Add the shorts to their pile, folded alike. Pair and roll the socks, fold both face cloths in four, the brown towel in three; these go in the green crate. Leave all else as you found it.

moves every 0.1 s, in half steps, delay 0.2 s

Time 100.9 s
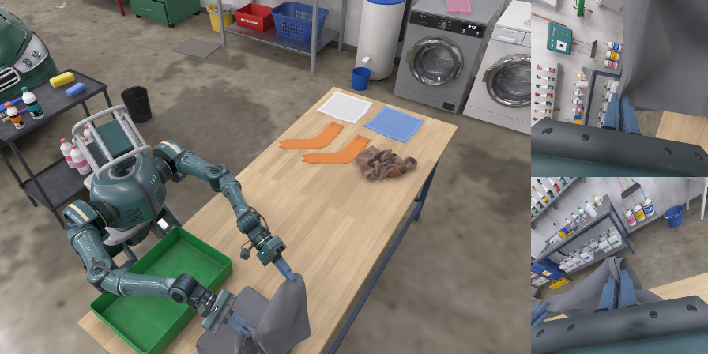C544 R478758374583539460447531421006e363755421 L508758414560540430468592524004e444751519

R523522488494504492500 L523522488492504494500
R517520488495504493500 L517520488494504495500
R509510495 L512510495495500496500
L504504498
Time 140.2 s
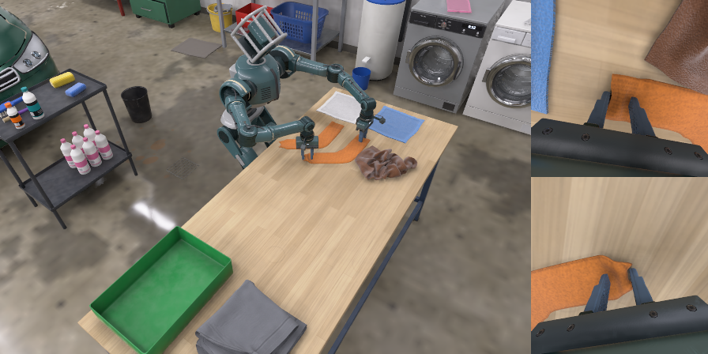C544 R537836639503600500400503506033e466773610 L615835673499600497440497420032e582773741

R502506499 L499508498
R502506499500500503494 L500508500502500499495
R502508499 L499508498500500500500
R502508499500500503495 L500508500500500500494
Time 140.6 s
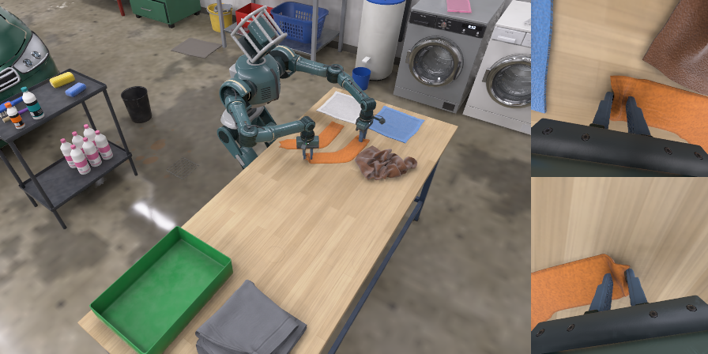C544 R538836639504600500400504506023e467773610 L615835672498600498440497420023e582773740

R502508499501500502500 L499508498
R502506499501500502493 L500508500503500500493
hold
hold
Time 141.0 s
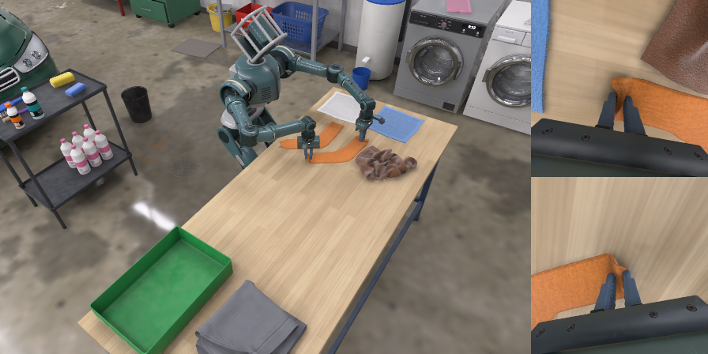C544 R539836639503600500400503506013e468773610 L614835672498600497440497420014e582773740

R497508500500500503503
R497508500500500503495
hold
hold
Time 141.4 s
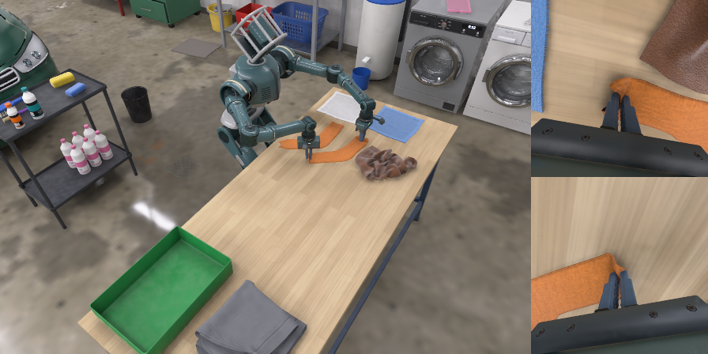C544 R539836638503600500400503506006e468773610 L614835671498600497440497420006e582773740

hold
L501510502
hold
hold
L501508502
hold
hold
R499506498
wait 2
R500508500500500500500 L501510502
hold
L501508502
hold
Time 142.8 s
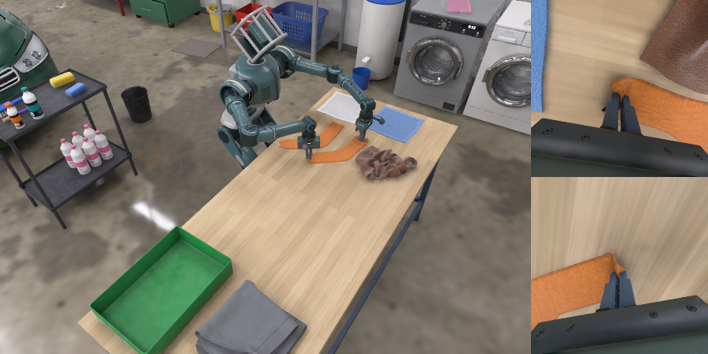C544 R539836638503600500400503506003e468773610 L614835671498600498440497420006e582773739

hold
hold
R497506500 L501510502
hold
hold
R500508500 L501508502
hold
hold
hold
hold
L501510502
hold
hold
R499506498 L501508502
hold
R499508498
hold
hold
L501510502
hold
hold
hold
L501508502
hold
hold
hold
L501510502
R499506498
hold
R500508500 L501508502
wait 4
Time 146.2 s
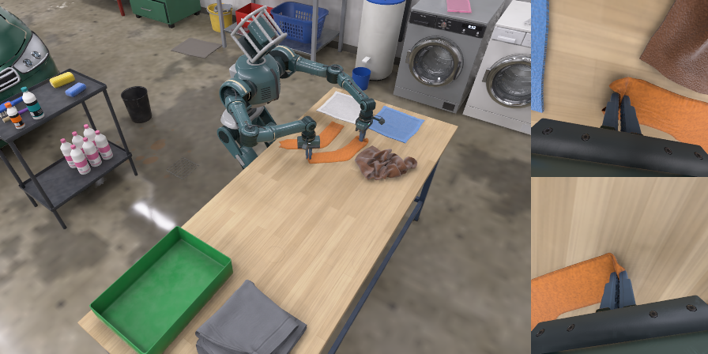C544 R539836638503600500400503506003e468773610 L614835671498600498440497420006e582773739

hold
R499504498 L501506502
hold
R499502498 L501504502
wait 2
R497488502 L500490503
R495472504500500503500 L495474504502500499500
R495458506 L488458504500500497495
R490454510500500503500 L485452506500500497500
R487452512 L481452509503500498500
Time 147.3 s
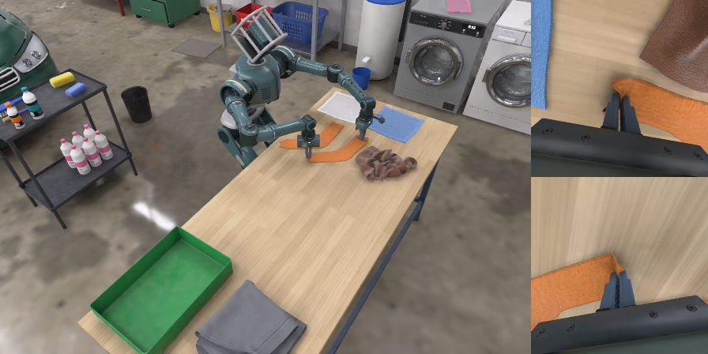C544 R538833639502600500400502506003e468772610 L614832672498600498440498420005e582772740

R484452512501500504500 L475454511
R479458513 L471458514
R477464517 L469464518502498499500
R473472517 L465470520e510478530
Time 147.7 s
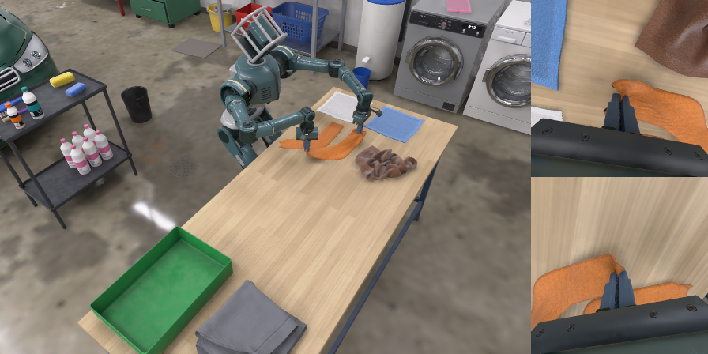C544 R536823641500600500400500506003e467767610 L609822673500600500440500420003e584766744

R469476518 L462474523e510476530
R466480518 L461480524
R466484518 L461484524
R469492515 L465490520
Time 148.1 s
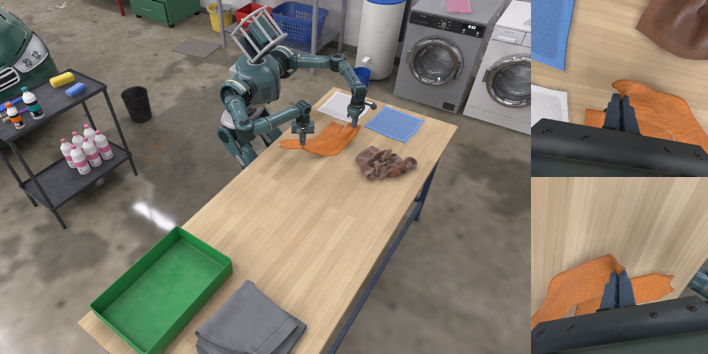C544 R530816645500600500400500506003e464765609 L602815677501600500441501419003e587762751

R474494512 L471494518
R484496509 L484498512
hold
hold
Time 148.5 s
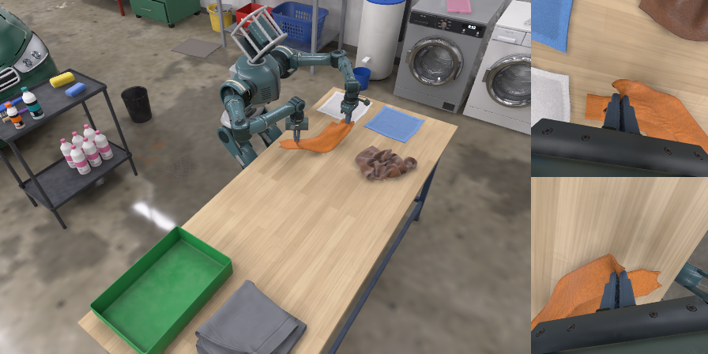C544 R523814648500600500400500506003e459764608 L594813682501600500441500419003e588760757

hold
hold
hold
hold
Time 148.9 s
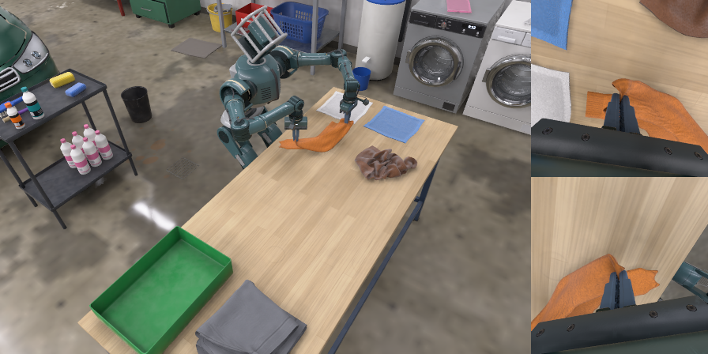C544 R523813648500600500400500506003e459764608 L594813682500600500441500419003e588760757

hold
R496502508 L496502508
R492504516 L489504515
R490506520 L488504521
R489510523 L488506524
R488512524 L486510525
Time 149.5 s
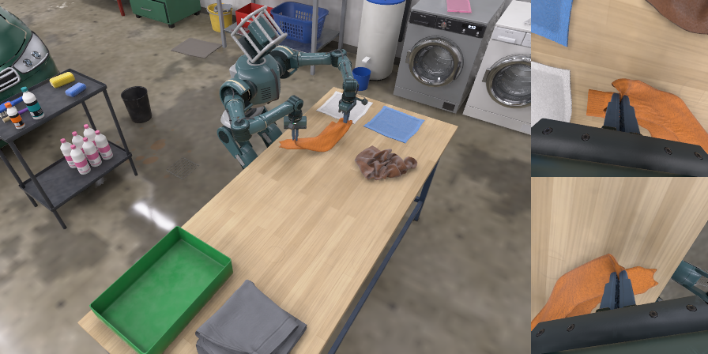C544 R522814650500600500400500506003e459764608 L592813685501600500441500419003e589760759

R486514528 L484514526
R486518528e506500501 L484516529
R487520527 L484518529
R487520527 L484520526
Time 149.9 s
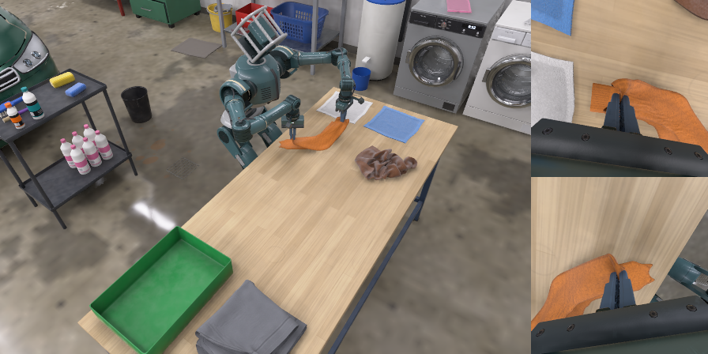C544 R519817656500600500400500506003e460765608 L589816690501600500441500419003e590761764

R486524525 L486522525e503502520
R488528524 L488526524
R488530521 L487528522
R490532520 L488532521
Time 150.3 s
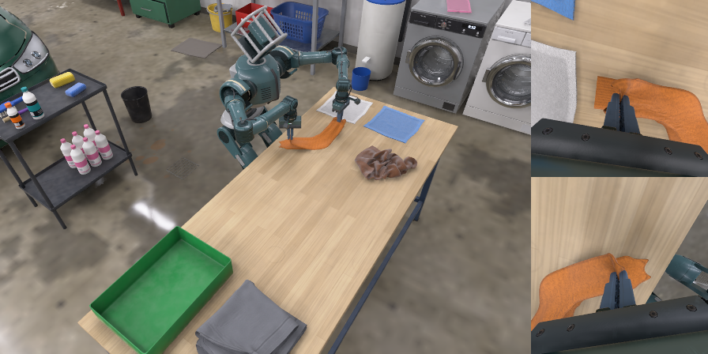C544 R516822661500600500400500506003e462766609 L586820696501600500441500419003e591763770

R491532519 L490532517
R492532516 L492532516
R494530512 L493530515
R493526510 L494528512
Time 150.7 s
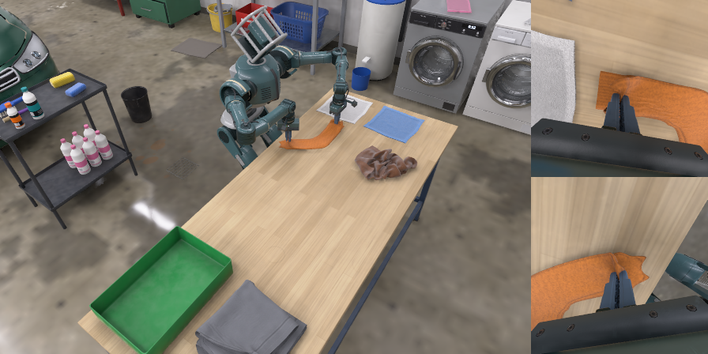C544 R514828666500600500400500506003e464769609 L584827700500600500441500419003e591765774

R494522509 L496522508
R498512504 L496512505
L498504501
hold
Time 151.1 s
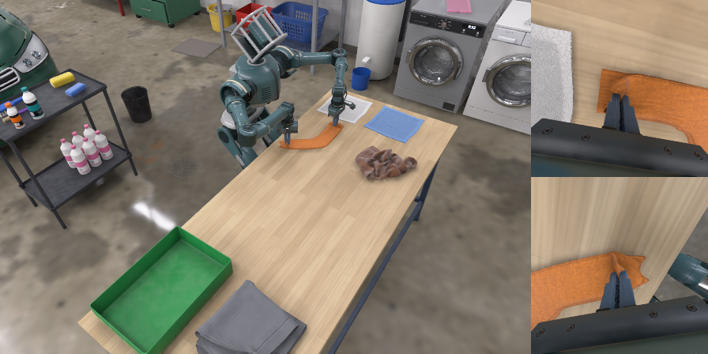C544 R513834668500600500400500506003e465772609 L582833702500600500441501419003e591768776

R500500500
R500500500500500500510 L500500500500500500510
R496500501500500500506 L502500503500500500506
R490500500500500500509 L506500505500500500511
R489500498 L506500505
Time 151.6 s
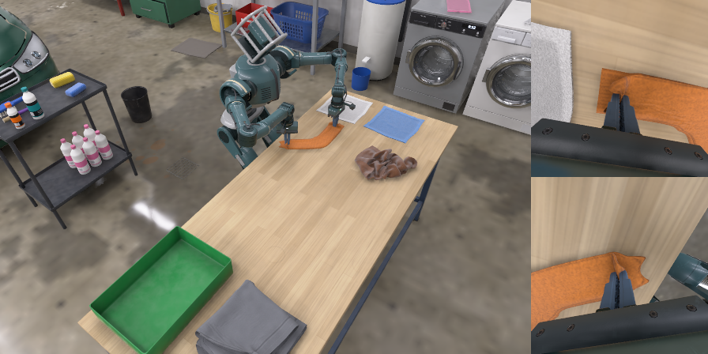C544 R513834668500600500400500506006e465773609 L582833702500600500441500419005e591769776

R492498499500500500510 L506500505500500500510
R490498500 L505500506
R491500501500500500517 L504500505500500500509
R493500500 L502500503
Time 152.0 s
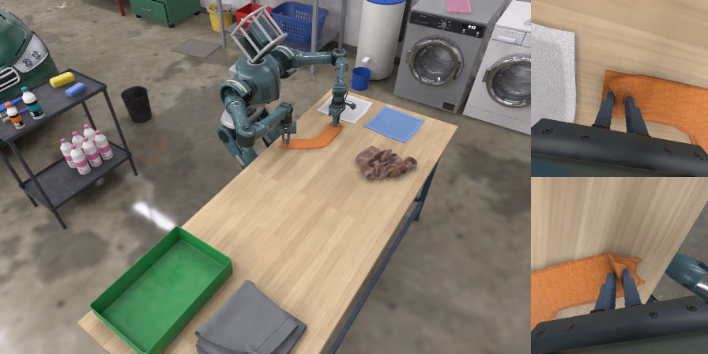C544 R510834668500600500400500506016e463772609 L584833704500600500441500419024e591769778

R493500500500500500508 L502498503500500500505
R494500499
R494500499500500500508 L498496501
L498490501
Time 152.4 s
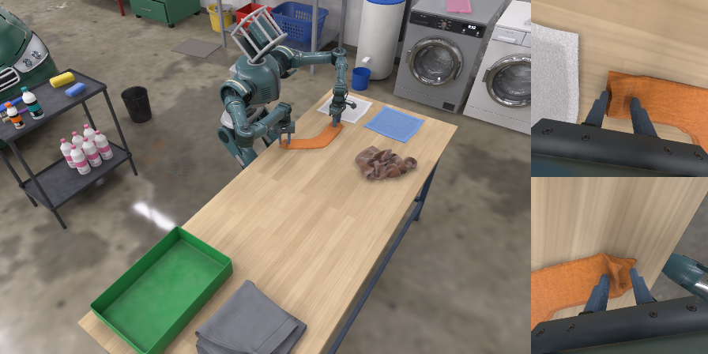C544 R509834668500600500400500506038e462773609 L584833705500600500441500419037e591769779

R497500500 L498482501500502500504
L497474500
R498500501 L497468500
L497462500e498474501
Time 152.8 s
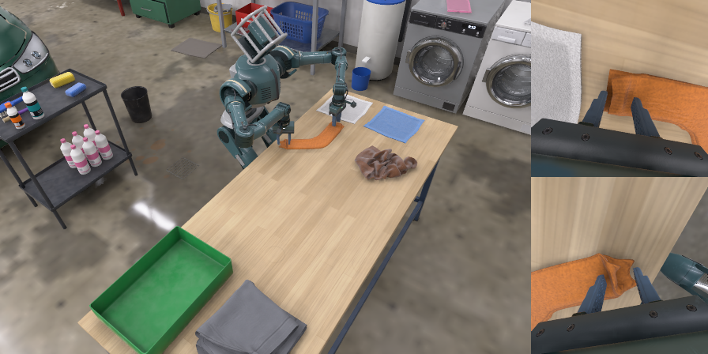C544 R508833668500600500400500506046e462773608 L584830705500600500441500420041e591768779

R500500500500500497500 L496456501500500500504e498474501
R500500500 L494450499e498478501
L493446498e498478497
R500502500 L493444498e496472495
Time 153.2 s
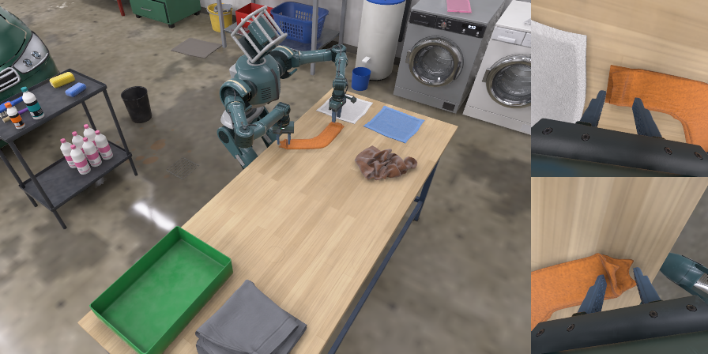C544 R508833668501600500400501506046e461773608 L583822705500600500440500420045e591763779

R500502500499500498500 L495440496500500500505
L492434496
R500502500 L492440496
R500502500 L496462498
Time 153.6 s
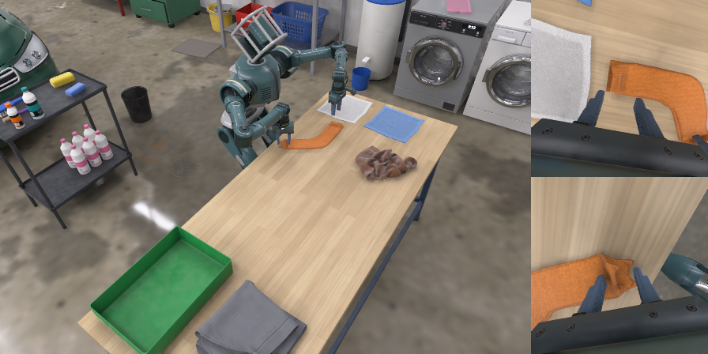C544 R508834668502600500400502506046e461773608 L582810704500600500440500420050e590758779

hold
hold
hold
L499500498
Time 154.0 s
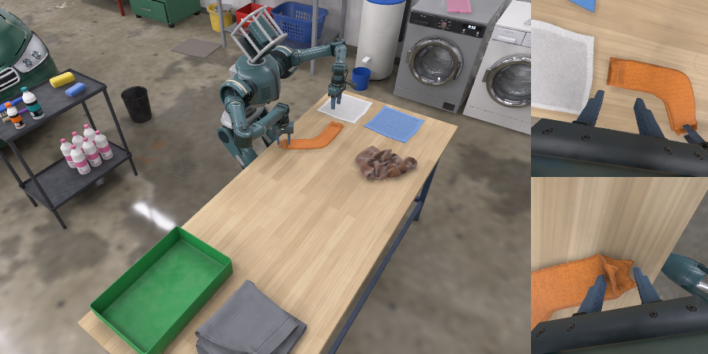C544 R508834668502600500400502506046e461773608 L581801704500600500440500420050e590754778

hold
R500502500 L500500500
R500504500
R500506500
R500506500
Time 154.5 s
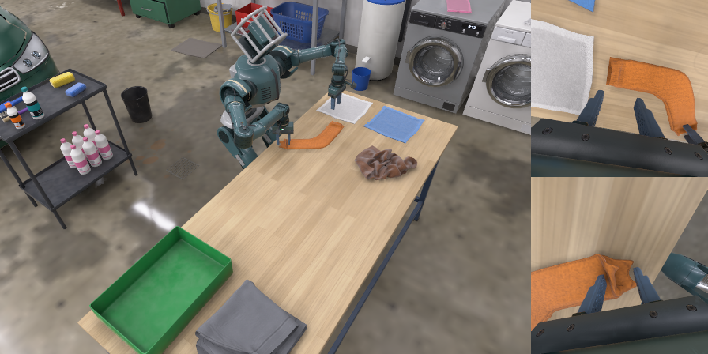C544 R508834668502600500400502506046e461773608 L581801703500600500440500420050e590754778

R500506500
R500506500
hold
R500506500
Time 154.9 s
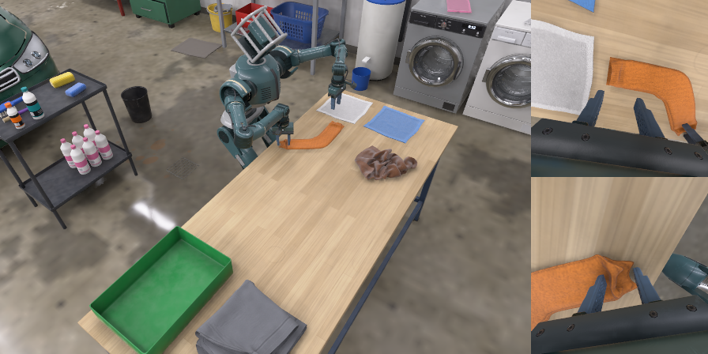C544 R508835668502600500400502506046e461774608 L581801704500600500440500420050e590754778

hold
R500504500500500500500
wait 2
R502504499501500502495
hold
R504504499500500500491
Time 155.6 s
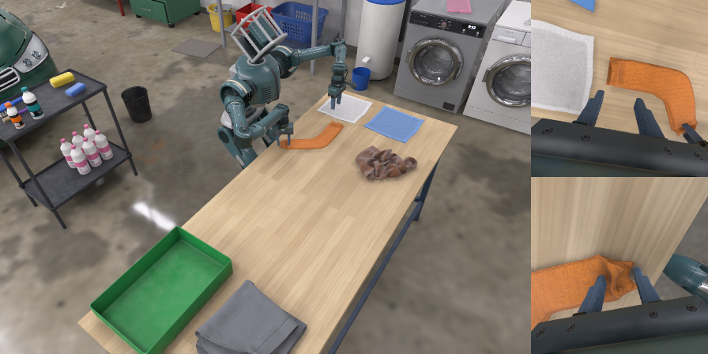C544 R508836668503600500400503506045e461774608 L581801704500600500440500420050e590754778

R504504499
R504504499501500502493
R504504499
R504506499500500503493
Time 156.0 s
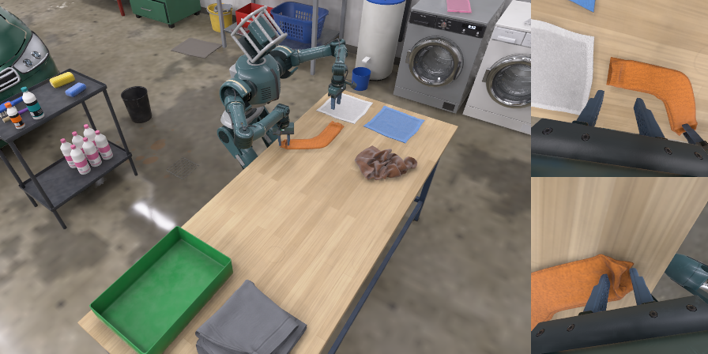C544 R509836668503600500400503506034e461774608 L581801704500600500440500420050e590754778

R504504499
R504504499500500500493
R504506499500500500500
R504506499501500502495
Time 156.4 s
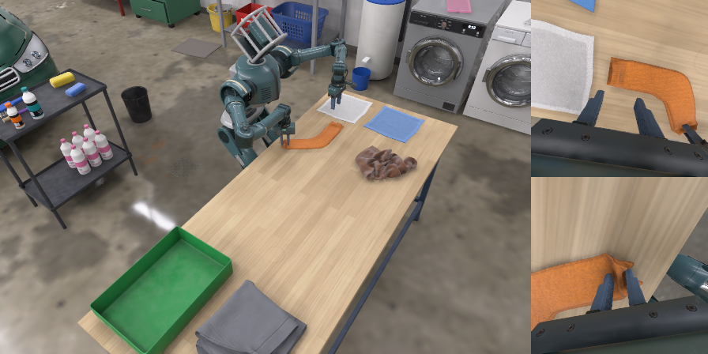C544 R510835668503600500400503506021e462774609 L581801704500600500440500420050e590754778

R504504499
R503506500500500503497
hold
R500504500
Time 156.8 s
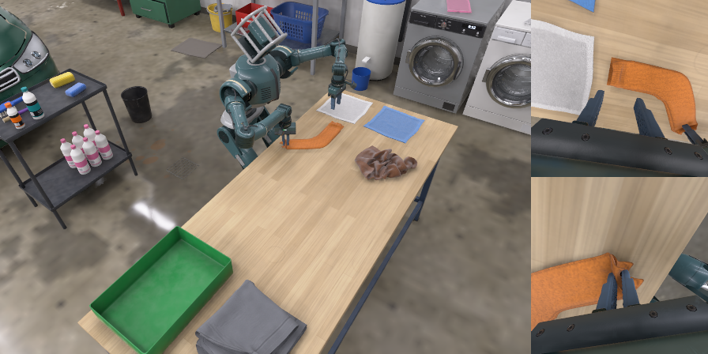C544 R511835668503600500400503506010e462774609 L581801704500600500440500420050e590754778

hold
R500506500
hold
hold
hold
hold
hold
R500504500
hold
R500506500
hold
hold
hold
hold
hold
hold
R500504500
hold
R500506500
hold
hold
hold
hold
hold
hold
hold
hold
R500504500
hold
R500506500
hold
hold
hold
hold
hold
hold
hold
hold
R500504500
hold
R500506500
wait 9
R500504500
hold
hold
hold
R502504499
R504502499501502502500
R506500501502502506500
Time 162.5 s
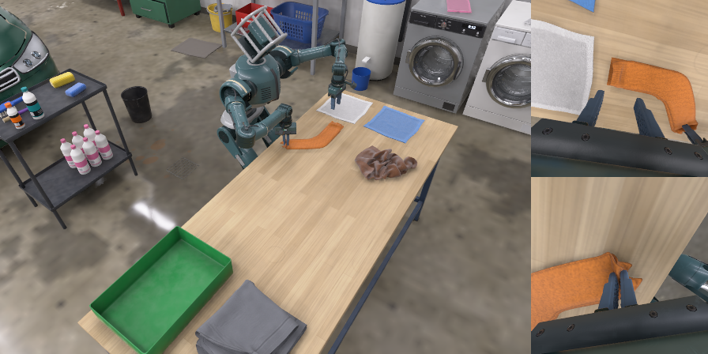C544 R511835668502600500400502506006e463774609 L581801704500600500440500420050e590754778

R506498501501500512500
R507494500501500514500
R509490499502500516495
R509488499501500519500
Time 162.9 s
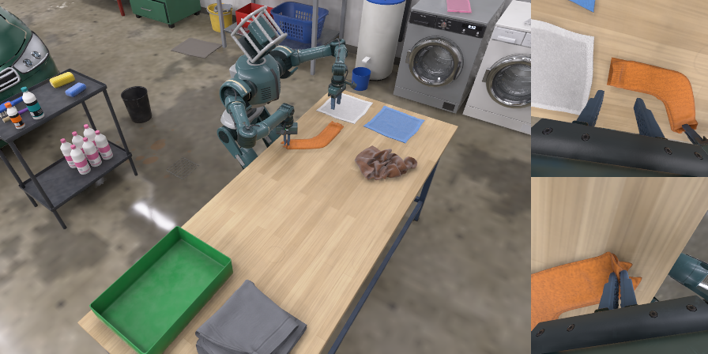C544 R512835668497600501400497506005e466774609 L581801704500600500440500420050e590754778

R509486499501500522500
R510486500501500522500
R510490500501500522500
R512494499502500523500
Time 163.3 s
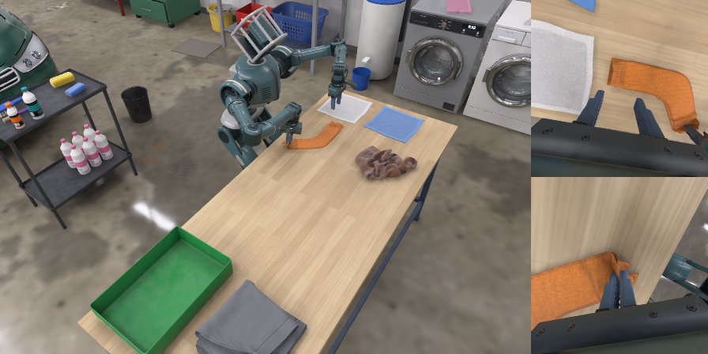C544 R514833667484599501402483506004e472772611 L581801704500600500440500420050e590754778

R513496498503500528500
R514498499502500530500
R516498501501500529500e549492526
R517498500501500529500e549478526
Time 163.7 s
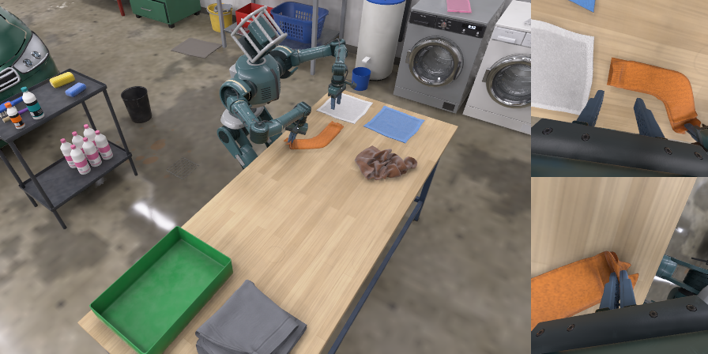C544 R517831667466594503406466506004e480772615 L581801704500600500440500420050e590754778

R516498498501500529500e547476530 Le500500500
R514500499502500526500e541480529
R512500499502500523500e538486529
R512502499501500519500e531490525
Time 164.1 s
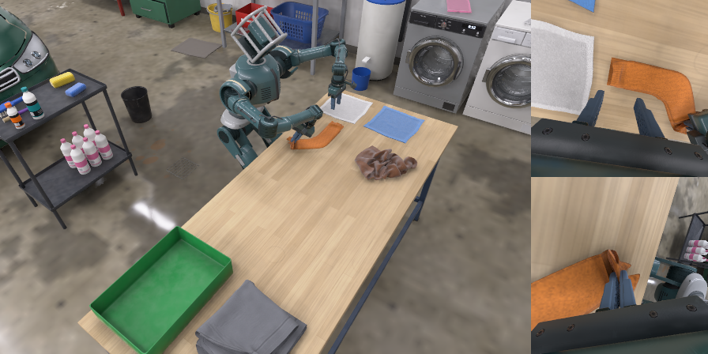C544 R520830667446584504416446505004e490769621 L581801704500600500440500420050e590754778

R510504500502500516500e527494523
R509506499501500514500e523498521
R509506499499500513500e523500521
R507508500501500512500e523504521
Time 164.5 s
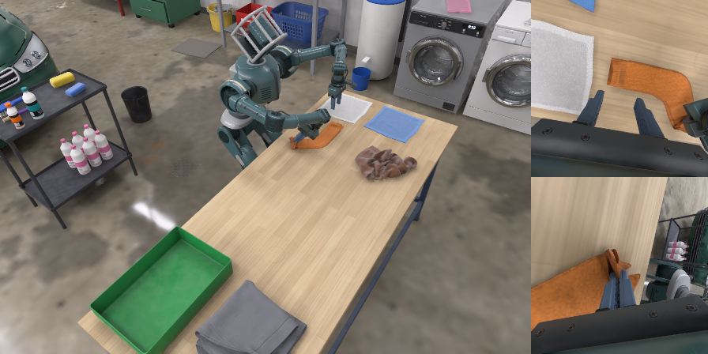C544 R522831667433574505426433505004e498767626 L581801704500600500440500420050e590754778

R506508501501500512500e519504519
Re511498512
hold
hold
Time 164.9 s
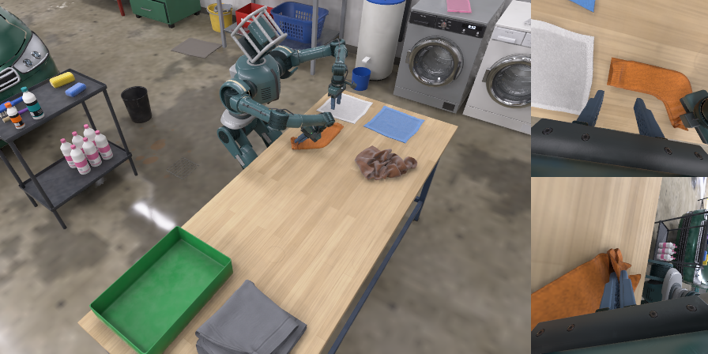C544 R524832667427568505432427504004e502768631 L581801704500600500440500420050e590755778

hold
hold
hold
R500500500500498500510
R502500499501498502507e504492505
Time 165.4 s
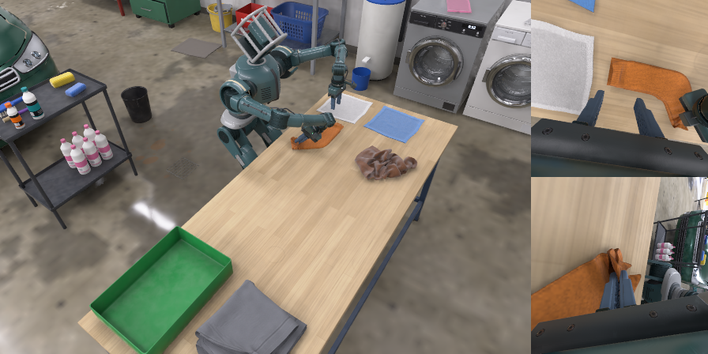C544 R524832667426567505433426504004e503767631 L581801704500600500440500420050e590754778

R502498499
R504498499498500501505
R504496499
R504496499499500498500e505484506
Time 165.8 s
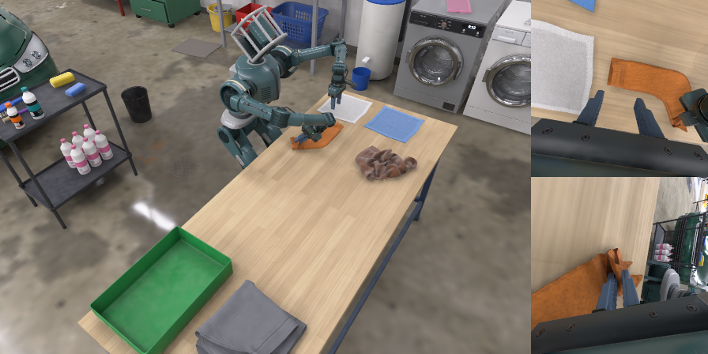C544 R524832667426567505433426503010e503766632 L581801704500600500440500420050e590754778

R512494499499500496500
R519492499500500493500
R522492499500500493500
R522492499500500493507
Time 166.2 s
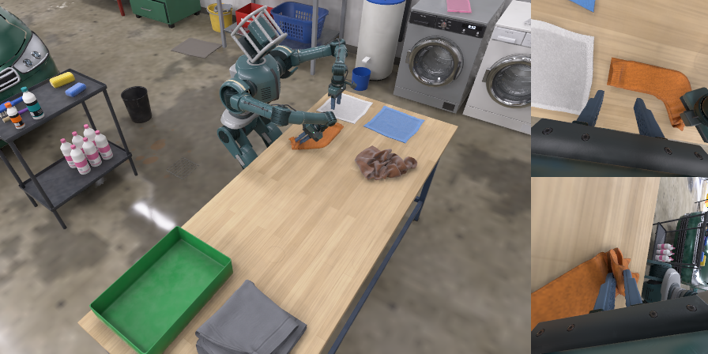C544 R526831667427568504432427504015e504764633 L581801704500600500440500420050e590754778

R514488499501500487500
R507486500497500480513
R500482500497500472500
R498476501499500468507
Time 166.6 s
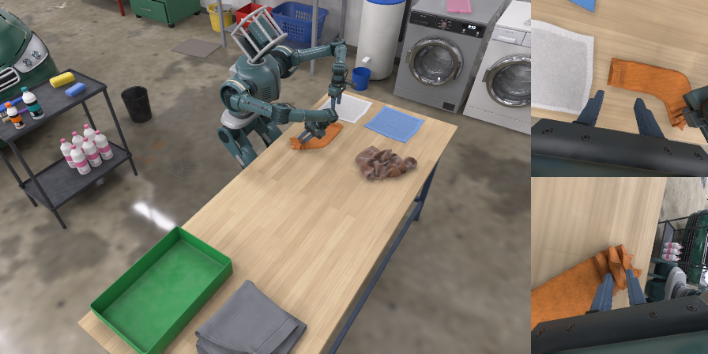C544 R530829666433574504426433504026e504762633 L581801704500600500440500420050e590754778

R496474501498500467500
R494476499498500467507
R493484500498500467500
R493492500499500468507
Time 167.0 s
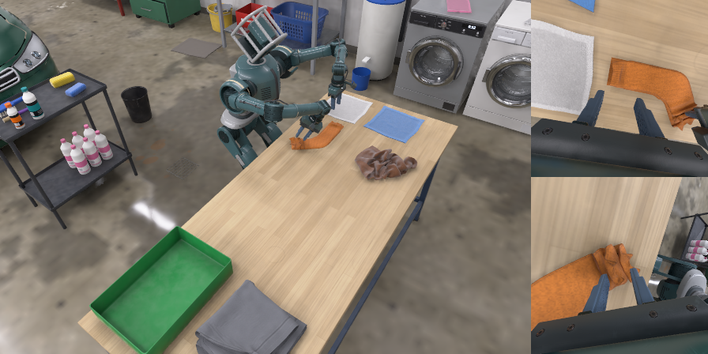C544 R529824667452588502412452505039e496754627 L581801704500600500440500420050e590754778

R493496500498500470500
R490498500498500470508e455480479
R486500501499500471500e453482480
R486502501499500471507
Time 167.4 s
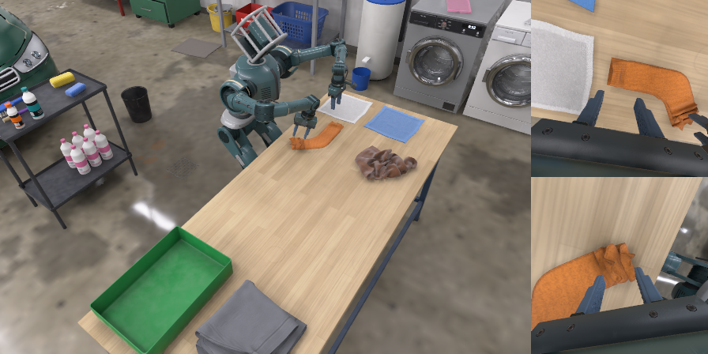C544 R528822667475597501403475506053e486749621 L581801704500600500440500420050e590754778

R484502502498500474500
R484500502499500476500
R490500500499500486500
hold
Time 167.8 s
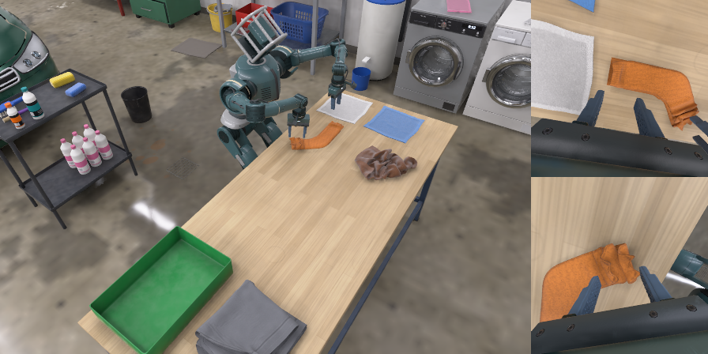C544 R525822667495600500400495506064e476746617 L581801704500600500440500420050e590754778

R500500500500500500500
hold
hold
R496500501499500496500
R494502502499500488500
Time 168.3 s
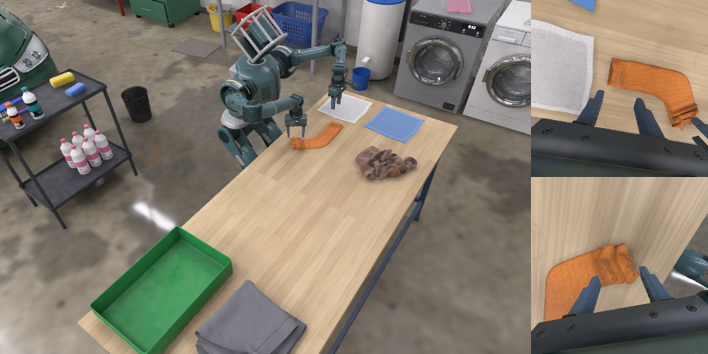C544 R524822667500600500400500506064e472746615 L581801704500600500440500420050e590754778

R491504501500500483500
R491504504499500481503
R492506503499500481500
R494510502499500481500
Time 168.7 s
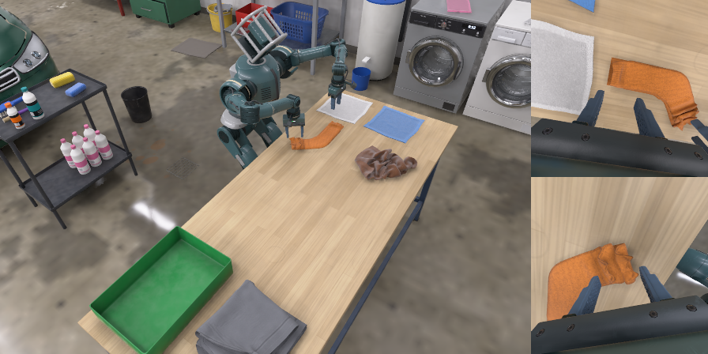C544 R522822667507600500400507506064e469746614 L581801704500600500440500420050e590754778

R494514502500500480500
R497516502500500480500
R498520501498500484500
R500524500498500487500
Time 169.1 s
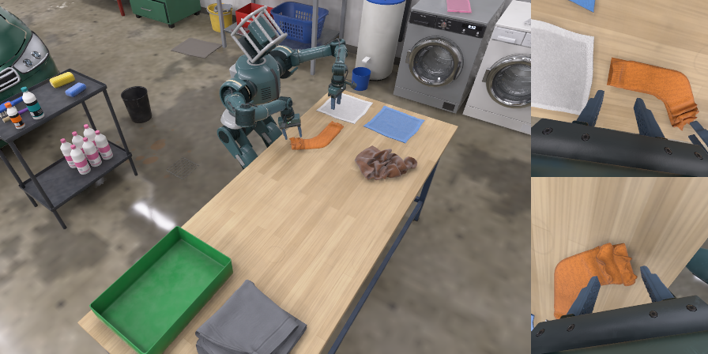C544 R521824668522598499403522506067e464748612 L581801704500600500440500420050e590754778

R502530499499500488500e499518496
R503532500501500492500
R501520502
R500506500
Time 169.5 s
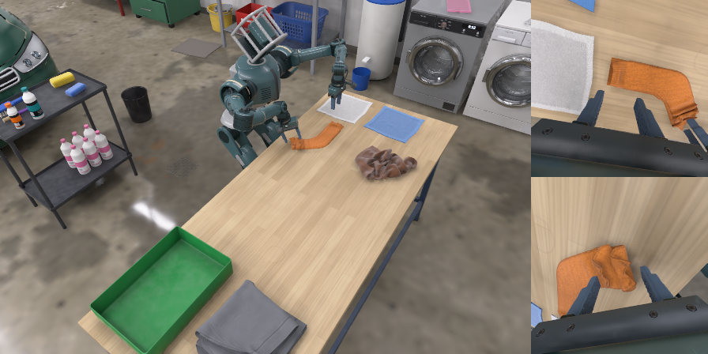C544 R521830668533595498406533505067e462752611 L581801704500600500440500420050e590754778

hold
hold
R504502499500502503496
R506504498499502506490
R507504500499500506500
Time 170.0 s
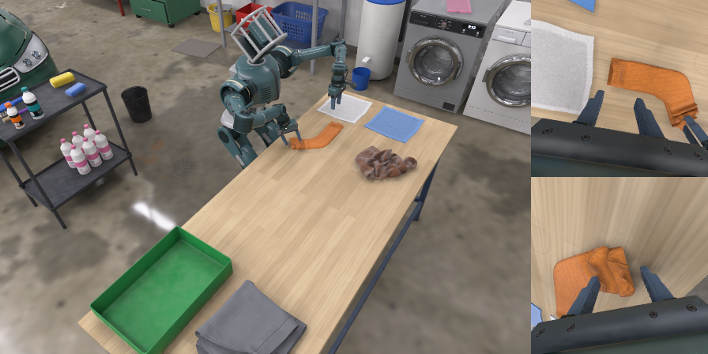C544 R521832668534594499406534505067e462754610 L581801704500600500440500420050e590754778

R507504500501500504495
R507504500501500504500
R507504500499500506496
R507504500500500507500
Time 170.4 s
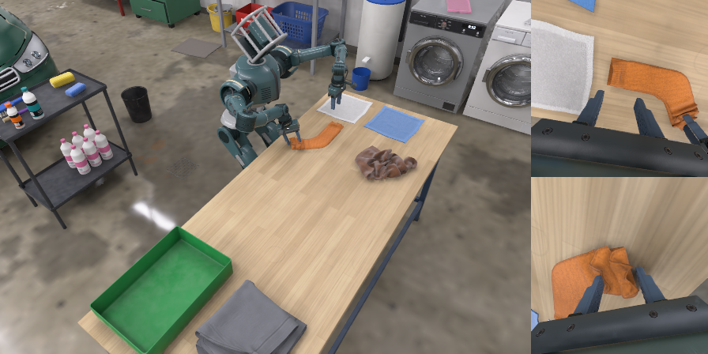C544 R523833668530595498405530506052e466754611 L581801704500600500440500420050e590754778

R506504498500500507495
R506504498500500507500
R507502500501500509495
R507504500500500510500
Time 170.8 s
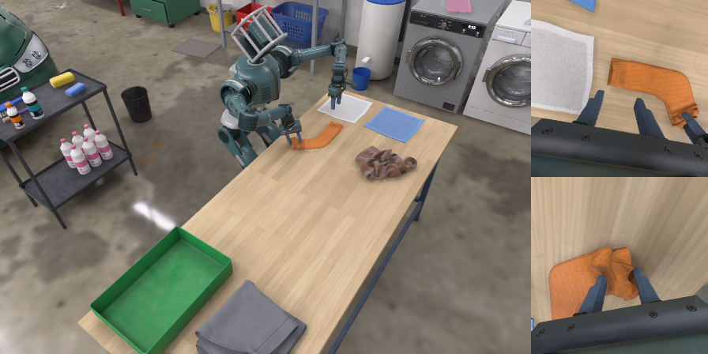C544 R524834668526597498404526506043e468753612 L581801704500600500440500420050e590754778

R506504498500500510495
R506504501500500510500
R506502501501500509495
R507502500501500509500
